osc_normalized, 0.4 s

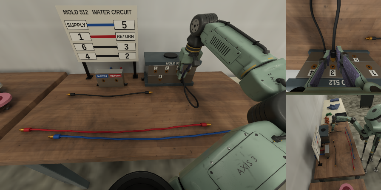R 751 -242 131, 23 1 -97, -1 100 1, 17. Base. Head -2 40. Camera 241 -3 416, 76 -3 -64, -4 -100 0

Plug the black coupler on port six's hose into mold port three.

[0.023, -0.007, -0.010, 0.000, 0.004, -0.008, 1.00, 0.000, 0.000, 0.000, 0.000, 0.000]
